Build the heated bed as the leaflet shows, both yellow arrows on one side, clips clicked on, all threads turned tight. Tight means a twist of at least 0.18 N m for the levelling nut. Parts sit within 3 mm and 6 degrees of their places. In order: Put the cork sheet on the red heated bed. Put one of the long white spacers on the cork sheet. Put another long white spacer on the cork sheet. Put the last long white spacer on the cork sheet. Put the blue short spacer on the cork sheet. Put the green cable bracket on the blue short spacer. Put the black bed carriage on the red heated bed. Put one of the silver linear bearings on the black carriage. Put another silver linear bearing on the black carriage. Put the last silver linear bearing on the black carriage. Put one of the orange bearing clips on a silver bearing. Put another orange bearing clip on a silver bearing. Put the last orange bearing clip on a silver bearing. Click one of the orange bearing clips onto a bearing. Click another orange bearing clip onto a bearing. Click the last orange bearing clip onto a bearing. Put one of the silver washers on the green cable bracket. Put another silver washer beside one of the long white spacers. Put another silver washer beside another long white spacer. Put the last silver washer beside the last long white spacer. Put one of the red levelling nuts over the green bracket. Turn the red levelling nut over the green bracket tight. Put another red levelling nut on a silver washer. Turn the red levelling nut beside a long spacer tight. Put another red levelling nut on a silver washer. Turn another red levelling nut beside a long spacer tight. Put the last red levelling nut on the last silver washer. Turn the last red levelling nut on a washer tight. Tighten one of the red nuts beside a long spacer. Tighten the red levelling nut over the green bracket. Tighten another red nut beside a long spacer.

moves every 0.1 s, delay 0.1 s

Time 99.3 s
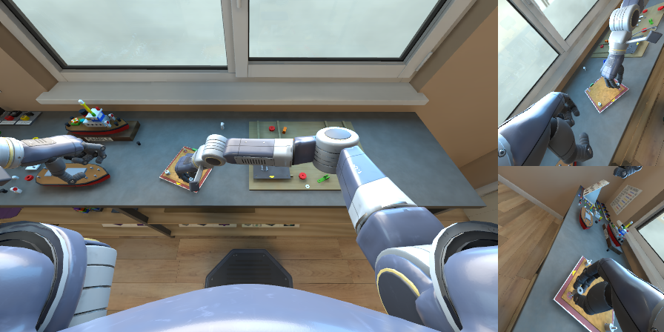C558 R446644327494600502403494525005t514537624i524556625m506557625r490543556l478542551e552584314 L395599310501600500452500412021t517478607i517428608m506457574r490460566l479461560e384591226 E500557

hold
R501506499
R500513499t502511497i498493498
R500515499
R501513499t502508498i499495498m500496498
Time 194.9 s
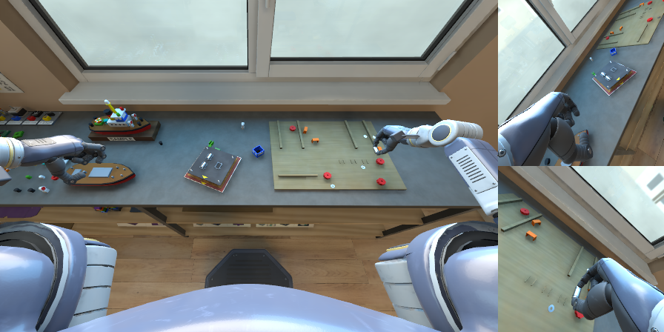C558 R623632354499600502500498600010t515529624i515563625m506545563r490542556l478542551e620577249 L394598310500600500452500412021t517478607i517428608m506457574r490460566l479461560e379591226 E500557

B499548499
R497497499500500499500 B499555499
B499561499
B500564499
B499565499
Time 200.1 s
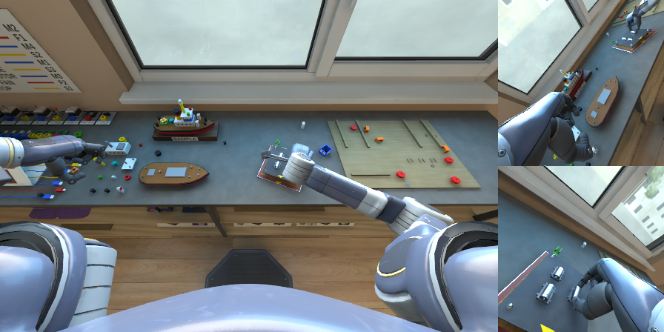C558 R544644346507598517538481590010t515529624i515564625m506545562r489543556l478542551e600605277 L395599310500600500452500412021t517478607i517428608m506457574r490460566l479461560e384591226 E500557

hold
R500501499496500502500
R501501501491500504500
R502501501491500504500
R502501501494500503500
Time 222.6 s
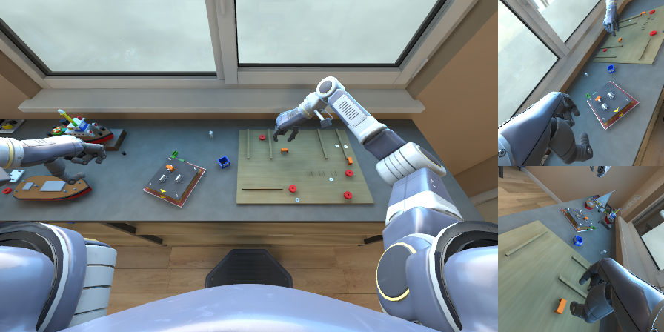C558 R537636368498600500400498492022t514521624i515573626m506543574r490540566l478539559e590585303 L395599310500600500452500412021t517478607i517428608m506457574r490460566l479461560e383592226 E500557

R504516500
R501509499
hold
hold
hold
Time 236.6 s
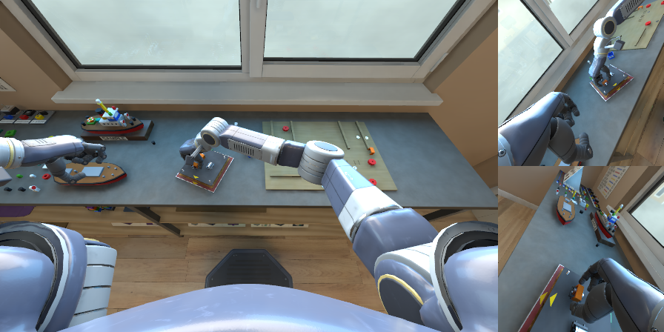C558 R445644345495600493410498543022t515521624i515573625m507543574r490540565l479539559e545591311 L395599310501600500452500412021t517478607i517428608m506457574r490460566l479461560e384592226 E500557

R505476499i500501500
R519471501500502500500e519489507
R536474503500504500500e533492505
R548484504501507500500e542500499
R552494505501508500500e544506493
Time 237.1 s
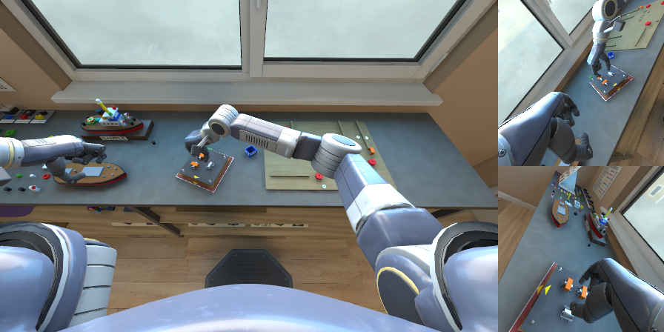C558 R455633346494600494412497547022t515521624i515574625m507543574r490540566l479539559e554587313 L395599310501600500452500412021t517478607i517428608m506457574r490460566l479461560e384592226 E500557

R553500505500509499500e543508489
R554500505500509499500e541507486
R554500504500509499500e540507483
R554500505500509499500e538506480
R553500505500509499500e536506478
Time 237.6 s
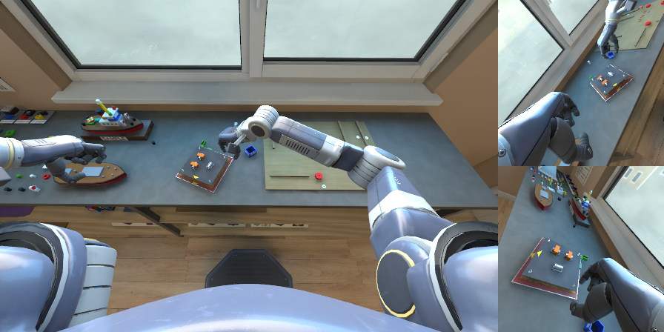C558 R484632349494600496421498561022t515521624i515574625m507543574r490540566l479539559e578591306 L395599310501600500452500412021t517478607i517428608m506457574r490460566l479461560e384592226 E500557

R553499505500509499500e534504477
R553500505500509499500e532504475
R554500505500509499500e530503474
R554500505500509499500e528502473
R553499505500509500500e525501473
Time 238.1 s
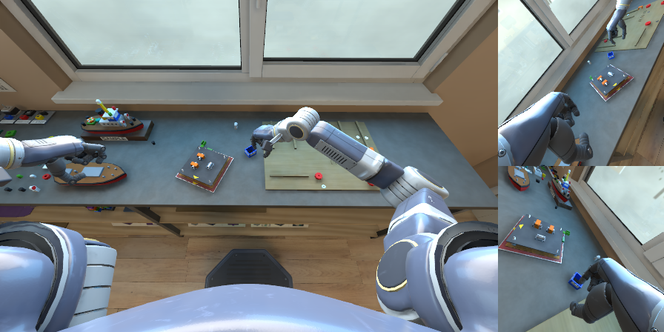C558 R516632353495600498434498575022t515521624i515574625m507543574r490540566l479539559e599595289 L395599310501600500452500412021t517478607i517428608m506457574r490460566l479461560e384592226 E500557

R553499505500509500500e522501473
R554500505501509499500e519500473
R553500505501509499500e517499475
R553500505500509499500
R554499506500509499500
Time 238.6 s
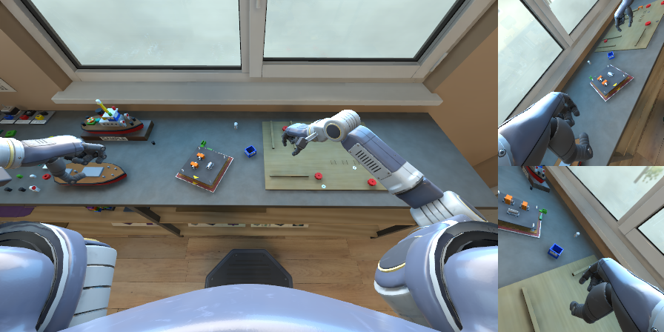C558 R542632356495600499447498585022t515521624i515574625m507543574r490540566l479539559e608595277 L395599310501600500452500412021t517478607i517428608m506457574r490460566l479461560e384592226 E500557

R553499506500509499500
R553500505500509499500e510496481
R553499505500509499500e509495483
R554499505500510499500e508495486
R553500505500510499500e507495488
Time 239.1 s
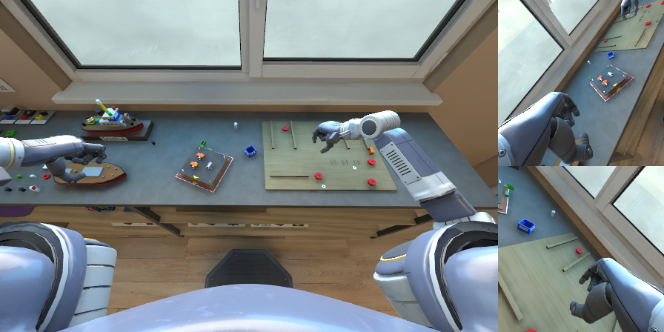C558 R574632360496600500464498593022t515521624i515574625m507543574r490540566l479539559e615593264 L395599310500600500452500412021t517478607i517428608m506457574r490460566l479461560e383592226 E500557

R553500506501509499500e505496490
R553499506501509499500e504495493
R553500505500509499500e504494496
R553500505500509499500e504494498
R553500505500509499500e503494501
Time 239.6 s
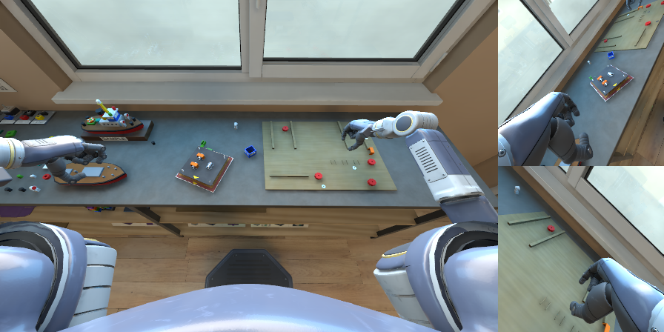C558 R604633363498600501481498598022t515521624i515574625m507543574r490540566l479539559e617591260 L395599310500600500452500412021t517478607i517428608m506457574r490460566l479461560e383592226 E500557

R553499505500509499500e503493503
R552499505501509499500e502493506
R551502505501510499500e501493508
R543510504500510499500
R532518503500509499500
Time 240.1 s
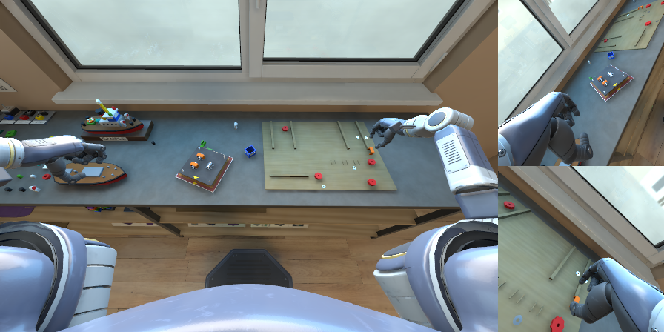C558 R631635366499600502498498600022t515521624i515574625m507543574r490540566l479539559e618587264 L395599310500600500452500412021t517478607i517428608m506457574r490460566l479461560e383592226 E500557

R517521502500506499500
R506518500500503499500
R500510499
hold
hold
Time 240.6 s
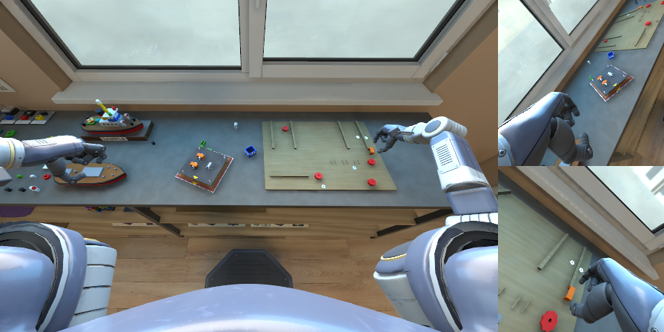C558 R636642367500600501504499600022t515521624i515574625m507543574r490540566l479539559e616590265 L395599310500600500452500412021t517478607i517428608m506457574r490460566l479461560e383592226 E500557

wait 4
R499499499
hold
R499500499
hold
hold
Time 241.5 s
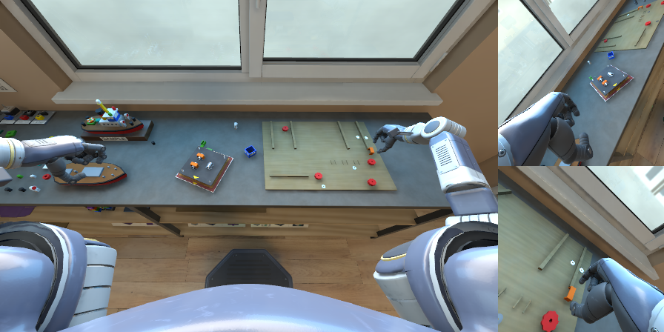C558 R635642367500600501504499600022t515521624i515574625m507543574r490540566l479539559e616590265 L395599310500600500452500412021t517478607i517428608m506457574r490460566l479461560e383592226 E500557

R499504501
R499509502501501500500
R499511501
R500511500
R500510500
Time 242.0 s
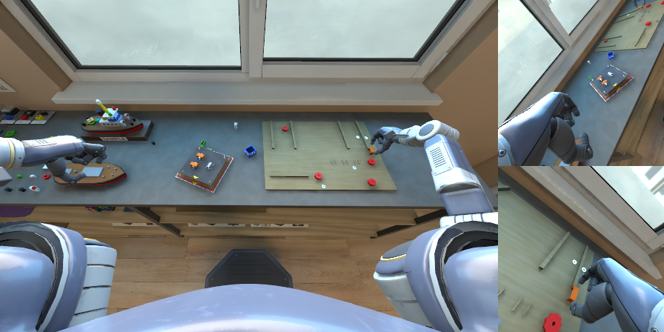C558 R635646368500600502505498600022t515521624i515574625m507543574r490540566l479539559e615592266 L395599310500600500452500412021t517478607i517428608m506457574r490460566l479461560e383592226 E500557

R499509500
hold
R500501499
hold
Rt500505500i500496500
hold
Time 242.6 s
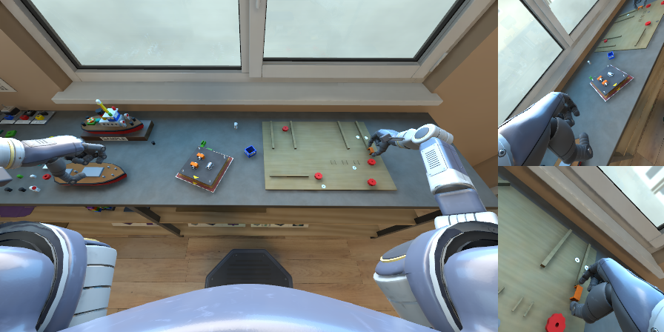C558 R635650368500600502505498600022t515521624i515573625m507543574r490540566l479539559e614593267 L395599310500600500452500412021t517478607i517428608m506457574r490460566l479461560e383592226 E500557

hold
Rt500504500i500496500
hold
Rt500503500i500496500
Rt500499500i500496500
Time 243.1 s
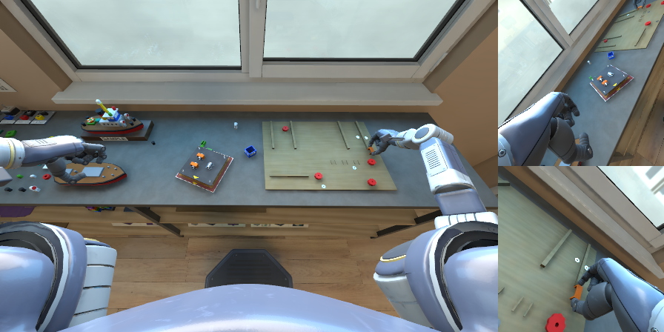C558 R635650368500600502505498600014t515527624i515569625m507543574r490540566l479539559e614593267 L395599310500600500452500412021t517478607i517428608m506457574r490460566l479461560e383592226 E500557

Ri500495500
Rt501504499i501497499
Rt501510498i501494498m500500497r500500498l500500498
Rt501512497i501492498r500500497
Rm500500497l501500497
Rt501509498m500500497r500500497
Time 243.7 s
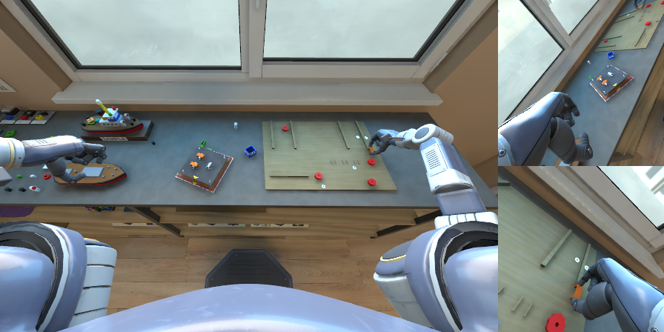C558 R635650368500600502505498600012t515529624i515568625m507544571r490540563l479540557e614593267 L395599310500600500452500412021t517478607i517428608m506457574r490460566l479461560e383592226 E500557

R500500499m500500497r500500497l501501498
Rm500500497l500500498
Rm500500497r500500497l500500498
hold
R500493499m500500497r500501497l500501498
R500481499e507490498
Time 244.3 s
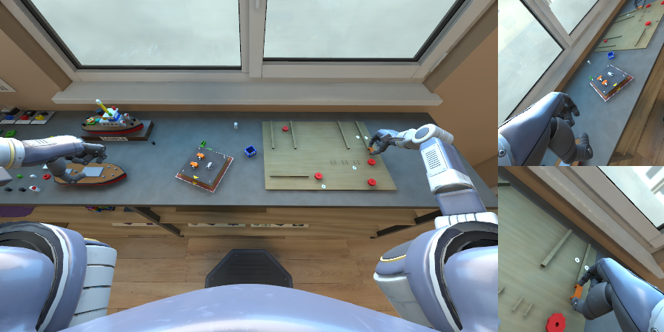C558 R635650368500600502505498600012t515529624i515568625m507544567r491540559l479540554e614593266 L395599310500600500452500412021t517478607i517428608m506457574r490460566l479461560e383592226 E500557

R497466499500498499500m500500497l500501498e510484496
R492456498500494499500m500501498r499501498e510482496
R479460496500492498500
R461475494500491498500
R450490493500490499500t500508498m500501499r500502499l500501499
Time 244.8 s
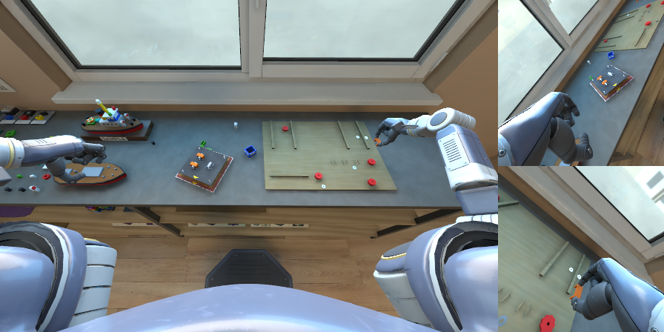C558 R631633367502600502498498600012t515529624i515568625m507544563r490542556l478541552e618586264 L395599310500600500452500412021t517478607i517428608m506457574r490460566l479461560e383592226 E500557

R446497493500490499500e499505493
R446500492500490498500e499504495
R446500492500490498500e498505498
R445500492500490499500e497506502
R445499492501490499500e496505506
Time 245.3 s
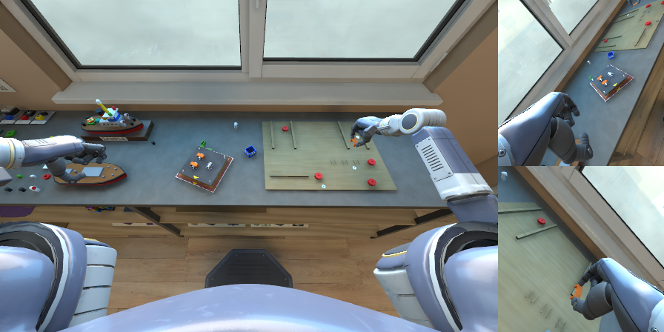C558 R599630363506600503477498597013t515529624i515568625m507545562r490543555l478542551e618590261 L395599310500600500452500412021t517478607i517428608m506457574r490460566l479461560e383592226 E500557

R446499492501489499500e496504508
R446500492500490499500e495503511
R446500492500490498500e494503514
R446500492501490499500e493503517
R446500492501490499500e492503519
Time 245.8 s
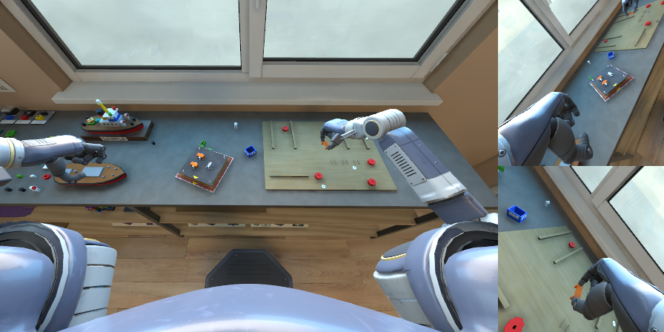C558 R569630359508600506459498591013t515529624i515568625m507545562r490543555l478542551e615592267 L395599310500600500452500412021t517478607i517428608m506457574r490460566l479461560e383592226 E500557

R446499492501490499500e490502522
R447499492501490499500
R447500492501490499500
R447500492501490499500
R446500492501490499500e481499530
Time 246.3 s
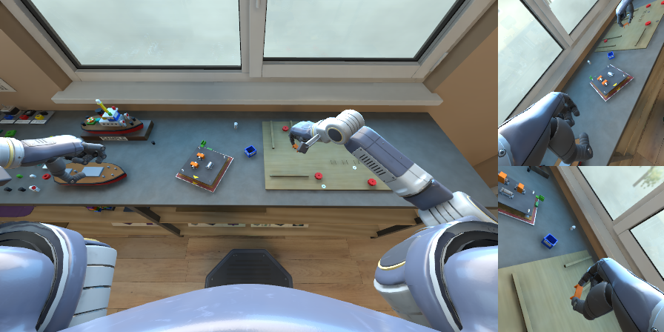C558 R543630356509599509444498583013t515529624i515568625m507545562r490543555l478542551e610593277 L395599310500600500452500412021t517478607i517428608m506457574r490460566l479461560e383592226 E500557

R446499492501490498500e479497531
R447499492502490498500e475498531
R447499492502490499500e473499529
R447500492502490500500e470498528
R447499492501490500500
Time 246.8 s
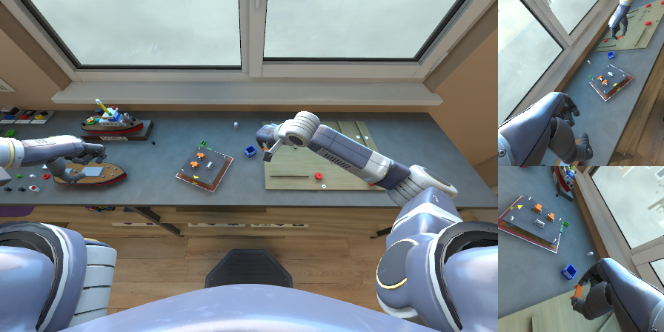C558 R510630351510599513428498569013t515529624i515568625m507545562r490543555l478542551e593592297 L395599310500600500452500412021t517478607i517428608m506457574r490460566l479461560e384592226 E500557

R448499491501490499500
R448499491502490499500
R447500492502490499500e461493522
R447500492502490500500e459491520
R448499492502490500500e458492516
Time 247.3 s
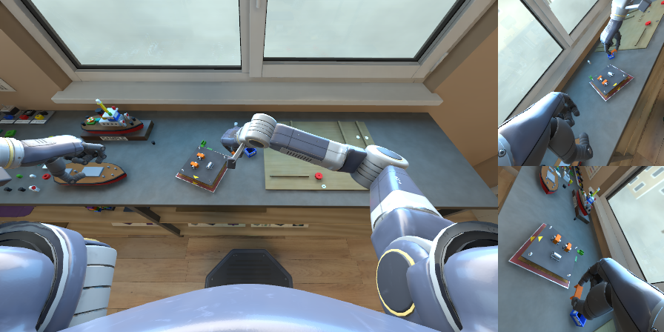C558 R481630347509598517416499554013t515529624i515568625m507545562r490543555l478542551e572589309 L395599310500600500452500412021t517478607i517428608m506457574r490460566l479461560e384592226 E500557

R453504492502490499500e461496511
R461513493502490499500e467500505
R474519495502492500500e479505500
R489520497501496501500e491507497
R499515499
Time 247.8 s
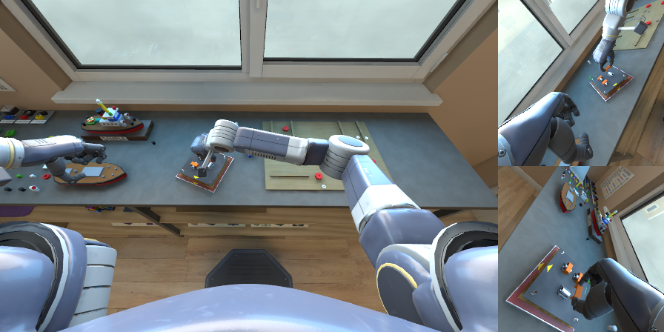C558 R460637344508597521408499539013t515529624i515568625m507545562r490543555l478542551e558589312 L395599310501600500452500412021t517478607i517428608m506457574r490460566l479461560e384592226 E500557

hold
Ri502490497
R501499499
hold
hold
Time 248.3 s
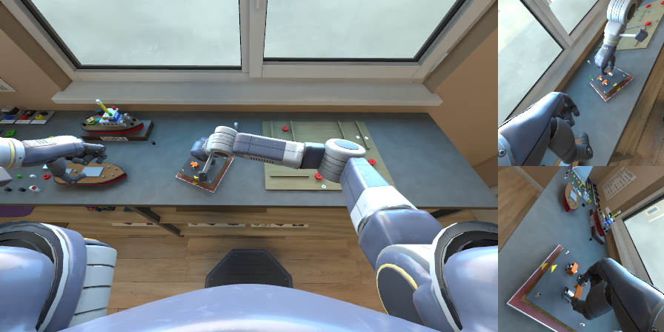C558 R459640344507597521408498539013t515528624i516567625m507545562r490543555l478542551e558590311 L395600310501600500452500412021t517478607i517428608m506457574r490460566l479461560e384592226 E500557

R502499499i501492498
R503499499
hold
hold
hold
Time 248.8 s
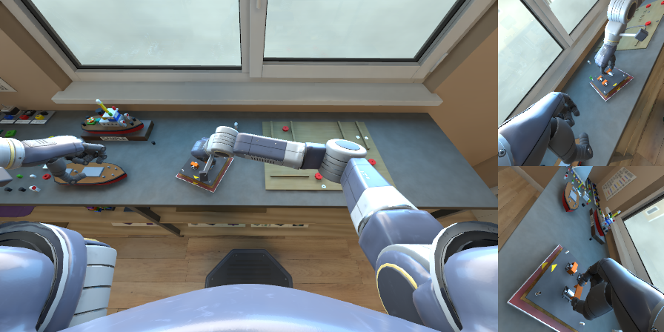C558 R460640344507597521408498539013t515528624i516567625m507545562r490543555l478542551e558590311 L395600310501600500452500412021t517478607i517428608m506457574r490460566l479461560e384592226 E500557

R501501497503501500500
R501502496505503500500
R501502497
R500502498
R500503499
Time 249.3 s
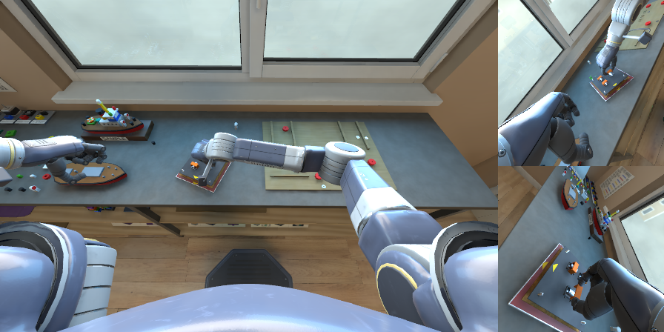C558 R460641344508596525409496542013t515528624i516567625m507545562r490543555l478542551e558592311 L395600310501600500452500412021t517478607i517428608m506457574r490460566l479461560e384592226 E500557

R501504499
R501504499
R501504500
R501503499
hold
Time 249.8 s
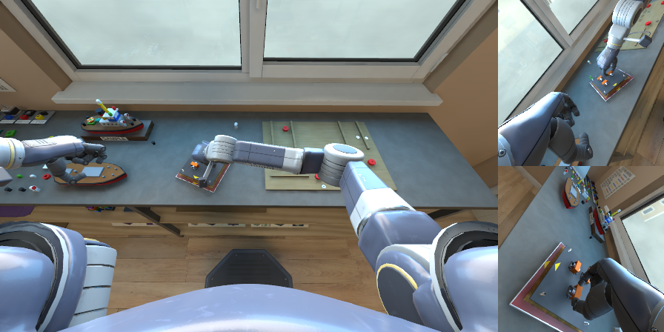C558 R460643344508596525409496541013t515528624i516567625m507545562r490543555l478542551e558593310 L395600310501600500452500412021t517478607i517428608m506457574r490460566l479461560e384592226 E500557

R500500498t502509498
R500500497
R501500499495502502500
R502500502490503504500
R503500503489499504500
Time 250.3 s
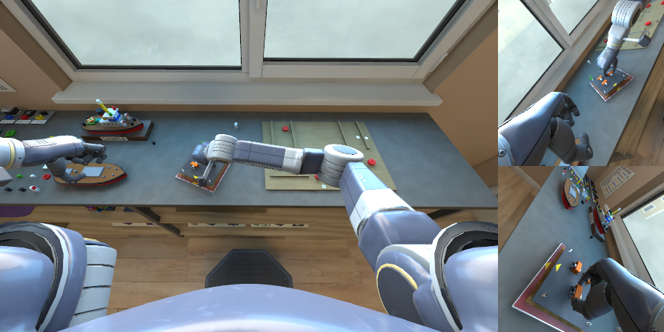C558 R460643344506598520410497543013t515528624i516567625m507545562r490543555l478542551e558593310 L395600310501600500452500412021t517478607i517428608m506457574r490460566l479461560e384592226 E500557

R503500502491495504500
R502500501492498504500
R501500500494503503500
R501500500497502502500
hold
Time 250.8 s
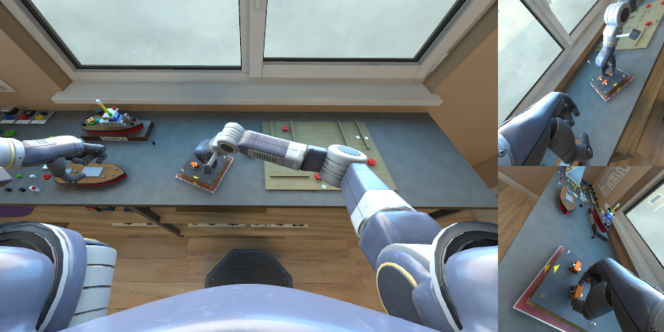C558 R460644344500600506410497543013t515528624i516567625m507545562r490543555l478542551e559593309 L395600310501600500452500412021t517478607i517428608m506457574r490460566l479461560e384592226 E500557

R501500499500499500500
hold
hold
Rt501507499i500494499
Rt500502500i500498500
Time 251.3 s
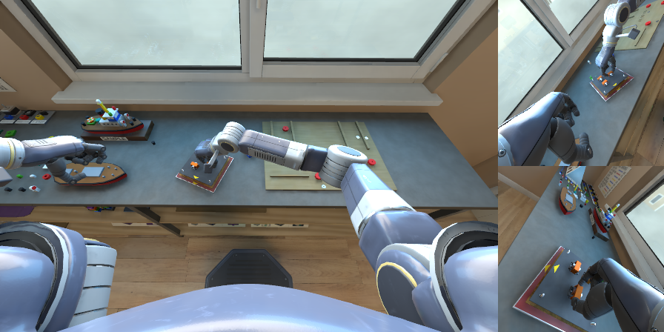C558 R460644344500600505409497542013t515528624i516567625m507545562r490543555l478542551e560594309 L395600310501600500452500412021t517478607i517428608m506457574r490460566l479461560e384592226 E500557

Rt500499500i500501500
Rt500498500i500502500
Rt500497500i500503500
Rt500497500
Rt500496500m500499502r500499502l500499501
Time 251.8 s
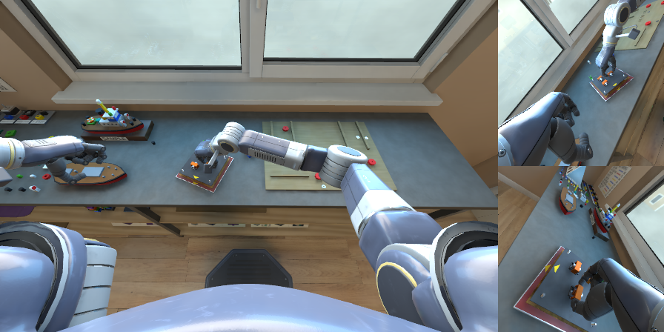C558 R460644344500600505409497542017t515526624i515570625m507545562r490543555l478542551e560594309 L395600310501600500452500412021t517478607i517428608m506457574r490460566l479461560e384592226 E500557

Rt500496500m500498507r500498504l500498504
Ri500501500m500498507r500496505l501497504
Rm500499507r500498506l501499505
Ri500501500m499500505
Rm499500504l500500503
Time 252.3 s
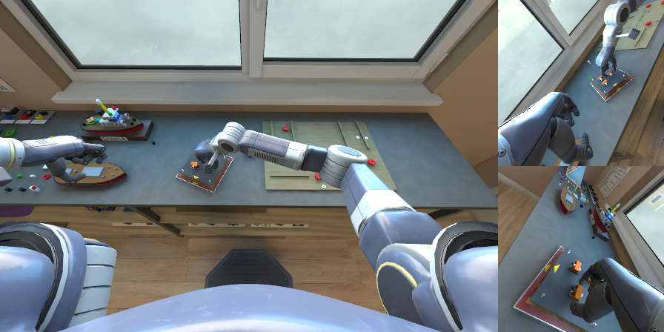C558 R460644344500600505409497542021t514521624i515572625m507543571r490540562l479539556e560594309 L395600310501600500452500412021t517478607i517428608m506457574r490460566l479461560e384592226 E500557

Rr500500502
Rr500500502l500500502
Rr500500502
Rm500501501r500500502
R501498499l501500501
R501496499e500495503
R501495499
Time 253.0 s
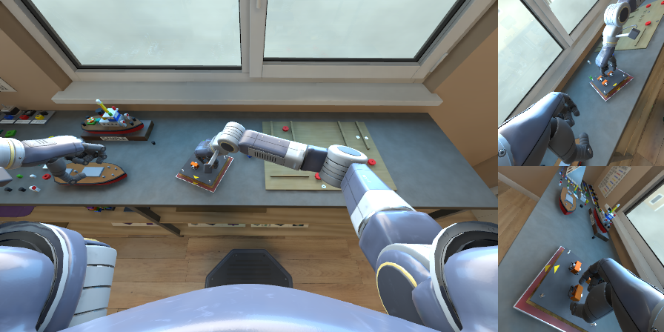C558 R460643344500600505409497542022t514521624i515573625m506544574r490540566l479540560e560593310 L395600310501600500452500412021t517478607i517428608m506457574r490460566l479461560e384592226 E500557

R501494499
R501493500
R501493500499499500500
R501494499
R501494499498499501500t501504500i500497500
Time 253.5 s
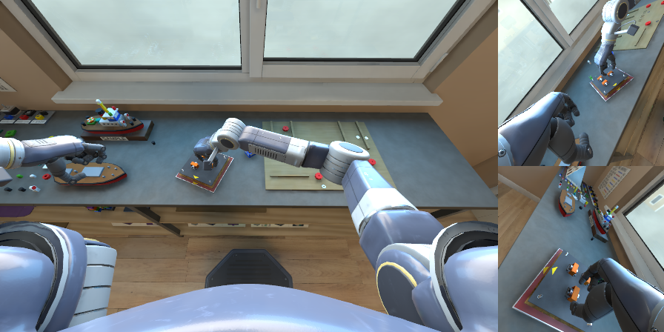C558 R460640344500600504409498541022t514521624i515573625m506544574r490540566l479540560e560591311 L395599310501600500452500412021t517478607i517428608m506457574r490460566l479461560e384592226 E500557

R501495500498499501500t501505500i500496500
R501495500499498500500
R501495500499498500500t500504500i500496500
R501496500499499501500t500504500i500496500
R501498500i500496500
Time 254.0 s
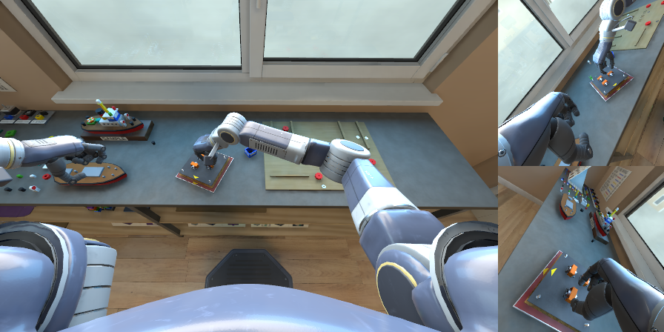C558 R460638345498600501408498539013t515528624i515568625m506544574r490540566l479540560e560590311 L395599310501600500452500412021t517478607i517428608m506457574r490460566l479461560e384592226 E500557

R501500500t500504500i500496500
R501500500t500504500i500496500
Ri500496500
Rt500504500i500496500
Rt500504500i500495500
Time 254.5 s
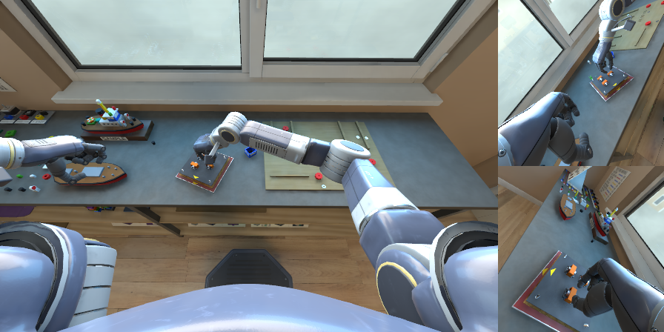C558 R460638345498600501408498539005t515533624i516562625m506544574r490540566l479540560e560590311 L395599310501600500452500412021t517478607i517428608m506457574r490460566l479461560e384592226 E500557

Ri500495500
Rt499504500i500495500
Rt499504500i500495500
Rt500504500i501495500
Rt500504500i501495500
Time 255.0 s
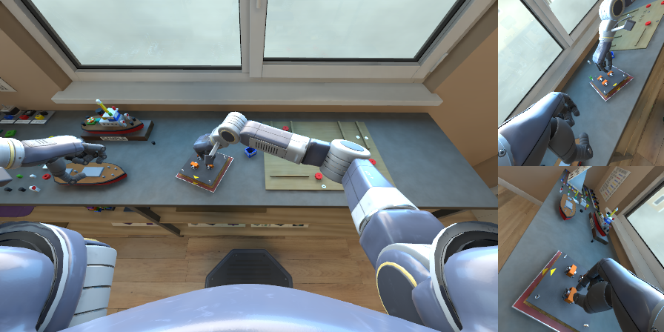C558 R460638345498600501408498539000t515538624i516556626m506544574r490540566l479540560e560590311 L395599310501600500452500412021t517478607i517428608m506457574r490460566l479461560e384592226 E500557

R501504499t500504500i500496500
R501509499499500500500t500504499i500495499m500500499r500500499
R501511498t501509497i502490497m500500497r500500497l500500497
R501509499t501506498i501494498
R501508499i501494498m500500497r500500497
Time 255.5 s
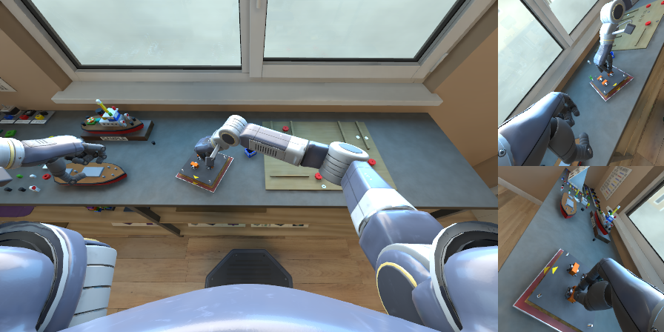C558 R460641345498600500408498539000t515541624i517552626m506544572r490540564l479540558e560592310 L395599310501600500452500412021t517478607i517428608m506457574r490460566l479461560e384592226 E500557

R502512499t501508498i501492497m500500497r500500497l500500498
R502515499t501507498i501493498m500500497l500500498
R502518499t500504499i500498499r500501499
R503519499t500503500i500499500m500500502r500501502l500500501
Rt501508498i501494498r500501502
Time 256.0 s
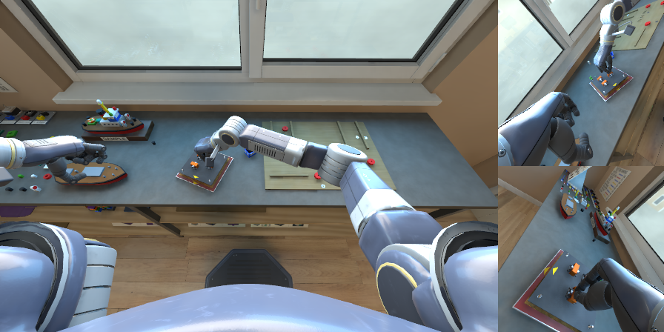C557 R459642346497600501408497539000t514541624i517551625m506544569r490540561l479540555e558593311 L395599311500600500452500412021t517478607i517428608m506457574r490460566l479461560e383592227 E500557

Rm500500501r499500500
Rt501508498i501492498m500500498r499501498l500500499
Ri501491497m500500497l500501498
R503513500m500500497r500501498
R502505500t501506498i501493498e501498501
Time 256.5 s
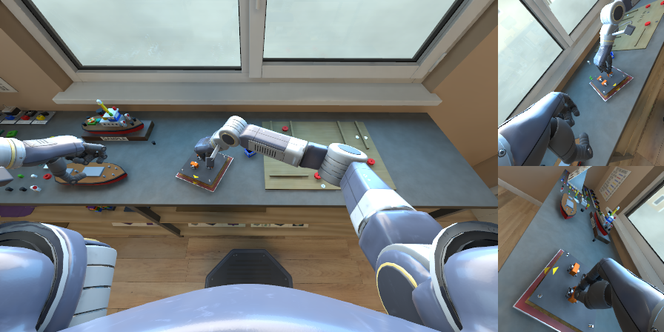C557 R460642346497600501408497539000t514543625i516552626m506544568r490541561l478541555e559593311 L395599311500600500452500412021t517478607i517428608m506457574r490460566l479461560e383592227 E500557

R499496500m501500500
R496489500m500500501r500500501
R489487498t501508498i501493498m500500501
R482492497r500499500
R478497499r500500499
